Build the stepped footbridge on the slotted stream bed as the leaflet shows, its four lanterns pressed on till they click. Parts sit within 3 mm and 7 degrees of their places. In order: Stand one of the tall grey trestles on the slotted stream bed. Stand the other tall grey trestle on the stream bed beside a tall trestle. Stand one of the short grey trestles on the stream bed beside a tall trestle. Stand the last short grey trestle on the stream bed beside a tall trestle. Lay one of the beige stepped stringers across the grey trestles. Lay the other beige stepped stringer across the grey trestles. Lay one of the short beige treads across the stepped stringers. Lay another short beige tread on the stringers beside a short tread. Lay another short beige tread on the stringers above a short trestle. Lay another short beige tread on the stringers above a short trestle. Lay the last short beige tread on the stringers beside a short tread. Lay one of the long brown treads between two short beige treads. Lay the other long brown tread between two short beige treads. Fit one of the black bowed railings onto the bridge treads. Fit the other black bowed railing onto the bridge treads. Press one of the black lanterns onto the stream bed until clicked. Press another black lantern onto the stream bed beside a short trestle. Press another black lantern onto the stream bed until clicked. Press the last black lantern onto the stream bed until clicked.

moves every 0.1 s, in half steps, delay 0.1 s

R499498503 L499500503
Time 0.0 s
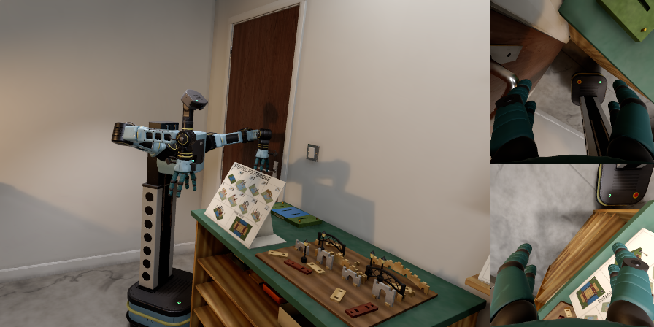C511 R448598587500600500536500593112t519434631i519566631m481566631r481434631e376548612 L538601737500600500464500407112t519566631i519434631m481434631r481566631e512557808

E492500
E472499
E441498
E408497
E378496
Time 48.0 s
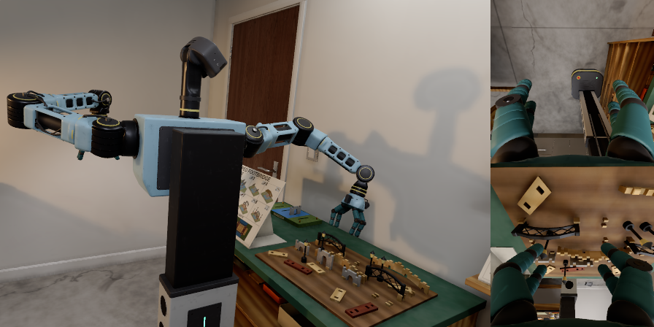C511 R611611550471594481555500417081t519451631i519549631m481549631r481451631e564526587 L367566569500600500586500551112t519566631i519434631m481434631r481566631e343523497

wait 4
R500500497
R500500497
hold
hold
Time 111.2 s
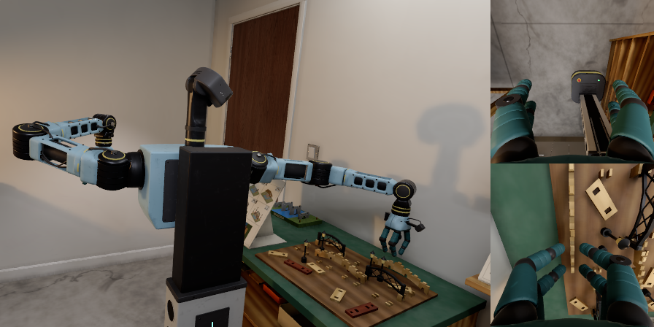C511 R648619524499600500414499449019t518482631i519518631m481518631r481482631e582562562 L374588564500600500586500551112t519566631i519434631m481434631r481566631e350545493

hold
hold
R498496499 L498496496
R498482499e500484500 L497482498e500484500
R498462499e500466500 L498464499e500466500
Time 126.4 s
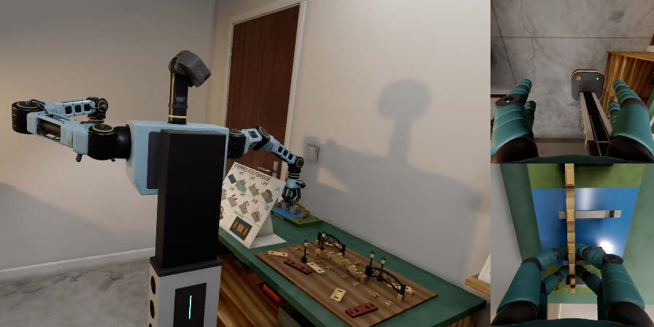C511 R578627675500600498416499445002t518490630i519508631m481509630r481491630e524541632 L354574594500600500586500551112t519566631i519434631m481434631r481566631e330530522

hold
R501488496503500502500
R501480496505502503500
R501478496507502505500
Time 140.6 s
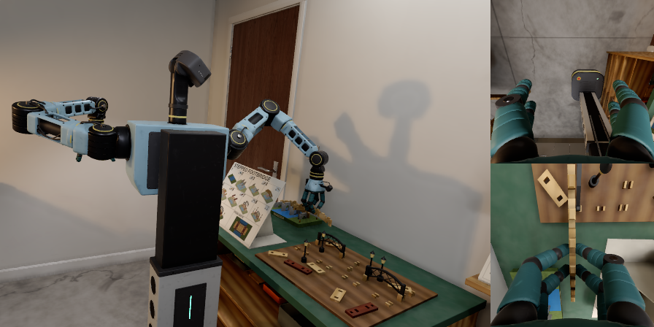C511 R586608601499600498417498445002t518491630i519509631m481509631r481491631e527510621 L354573594500600500586500551112t519566631i519434631m481434631r481566631e330530522

R470504640
R469504637t500513493m500477487
R469504637
R469504637
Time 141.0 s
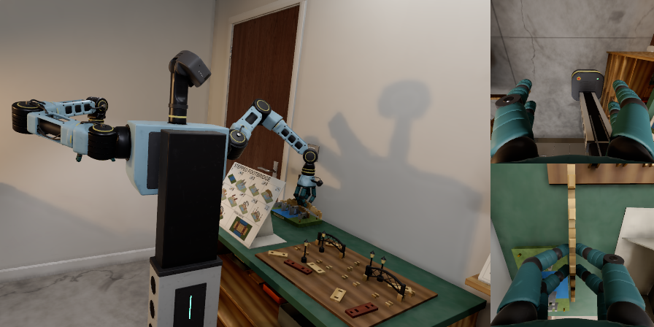C511 R582609621499600498416498445002t518491630i519509631m481509631r481491631e518512626 L354573594500600500586500551112t519566631i519434631m481434631r481566631e330530522

R470504640
R470504640
R471506636
R472510627
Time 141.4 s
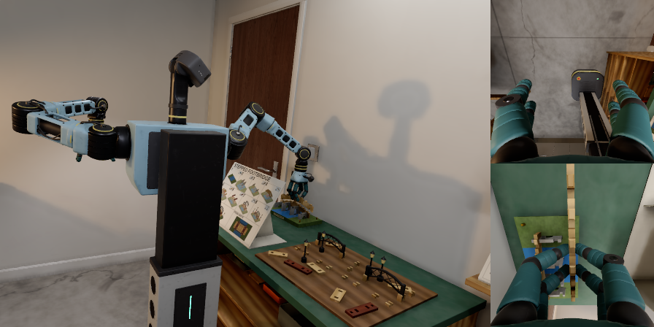C511 R577610644499600498417498445002t518491630i519509630m481509631r481491631e513517630 L354573594500600500586500551112t519566631i519434631m481434631r481566631e330530522

R477522606
R482534578
R489542546
R497538522
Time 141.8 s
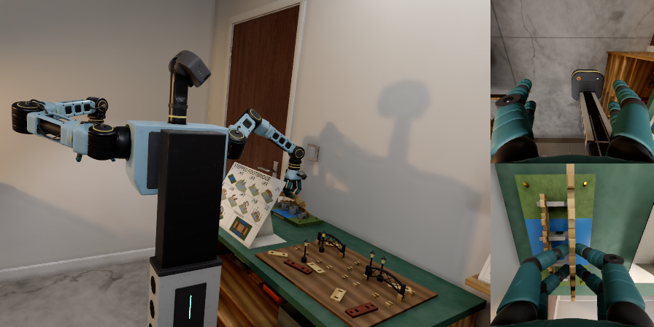C511 R573614661499600498417498445002t518491630i519509630m481509631r481491631e513525633 L354573594500600500586500551112t519566631i519434631m481434631r481566631e329530522

R500530507
R500522500
R498514499
R500508497
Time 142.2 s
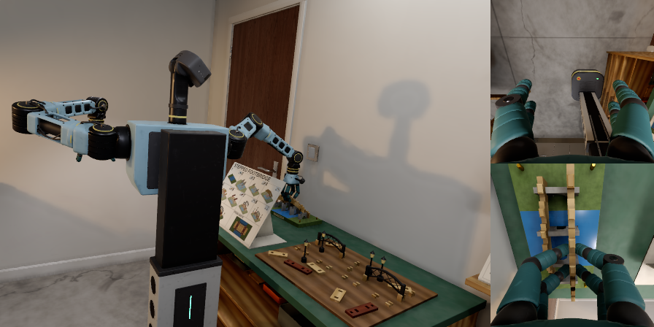C511 R573620663498600499416498445002t518491630i519509630m481509631r481491631e514527633 L354573594500600500586500551112t519566631i519434631m481434631r481566631e329530522

hold
hold
hold
hold
hold
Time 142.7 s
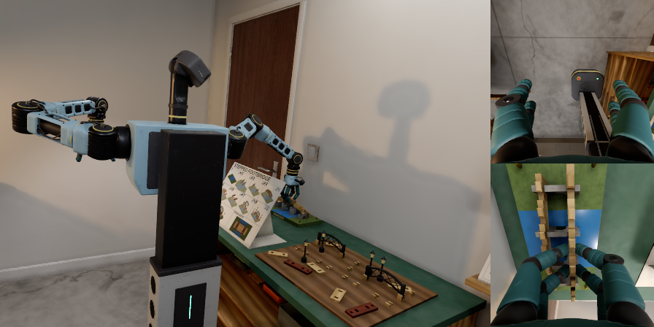C511 R573620663499600499416498445002t518491630i519509630m481509631r481491631e514528633 L354573594500600500586500551112t519566631i519434631m481434631r481566631e330530522

hold
R499496494
Rt500513495
hold
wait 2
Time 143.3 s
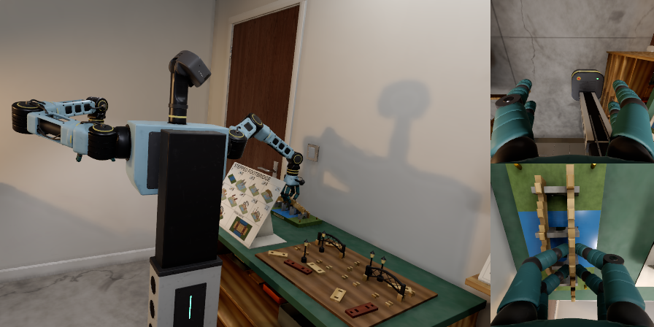C511 R573620663499600499416498445002t518491631i519509630m481509631r481491631e514527633 L354573594500600500586500551112t519566631i519434631m481434631r481566631e330530522

hold
R500502497499500502500
R501506496500500503500
R501510496
R501512496
R500512497
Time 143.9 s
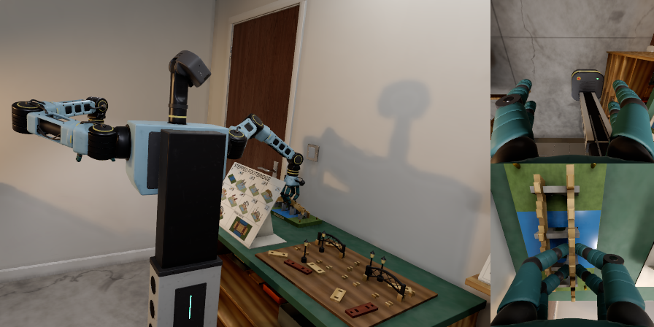C511 R573622663497600499417497445002t518491631i519509630m481509631r481491631e515529633 L354573594500600500586500551112t519566631i519434631m481434631r481566631e329530522

R500512497
hold
hold
hold
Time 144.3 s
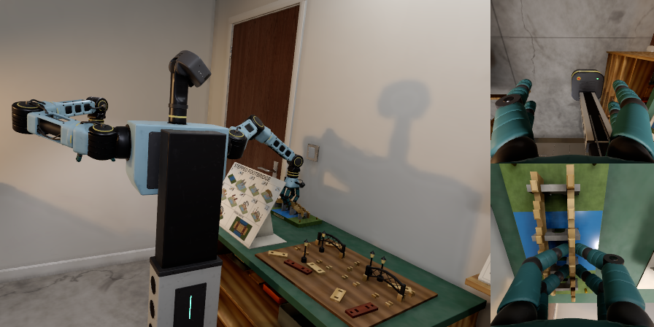C511 R573624663497600499417497445002t518491631i519509630m481509631r481491631e516530633 L354573594500600500586500551112t519566631i519434631m481434631r481566631e330530522

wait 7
R498498499
R498500499500500497500
R498502499
R500504497
R498504496
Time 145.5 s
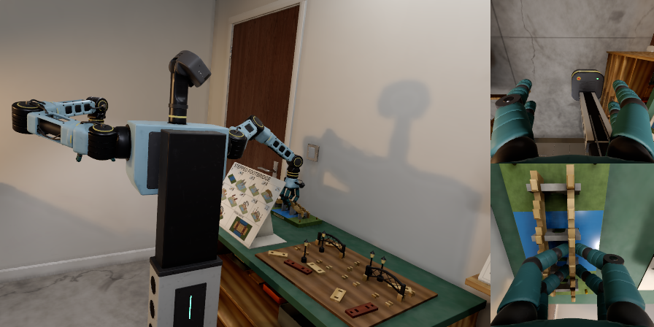C511 R573624663498600499416498445002t518491631i519509630m481509631r481491631e515530634 L354573594500600500586500551112t519566631i519434631m481434631r481566631e329530522

R500504497
R500506497
R500506497
R500510497
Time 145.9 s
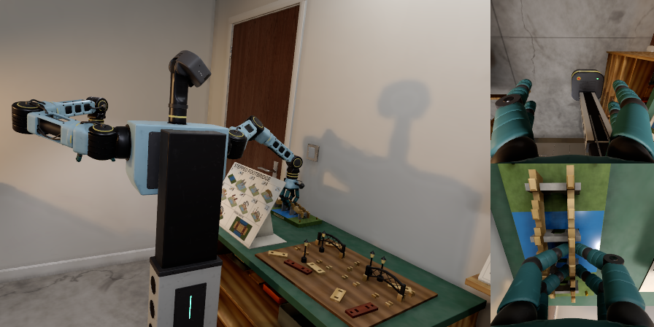C511 R573625663498600499416498445002t518491631i519509630m481509631r481491631e516531634 L354573594500600500586500551112t519566631i519434631m481434631r481566631e329530522

R500512497
R498514499
R498514499
R498498499
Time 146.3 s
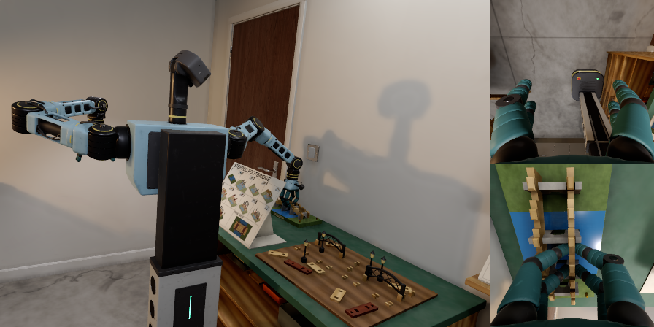C511 R573626663498600500417498445002t518491631i519509630m481509630r481491630e516531634 L353573594500600500586500551112t519566631i519434631m481434631r481566631e330530522

hold
hold
hold
hold
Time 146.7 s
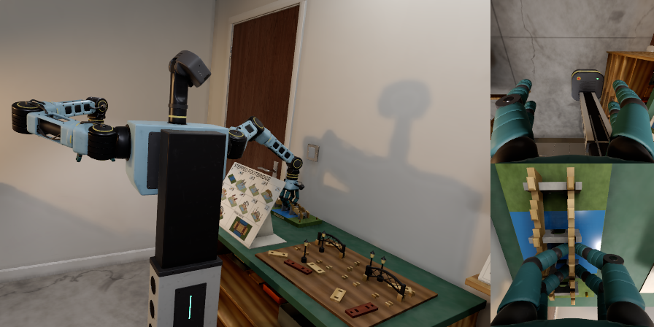C511 R573626663498600499416498445002t518491631i519509630m481509630r481491631e516531634 L354574594500600500586500551112t519566631i519434631m481434631r481566631e330530522

hold
R500488497500500497500
R500482497499500494500
R498482499497500493500
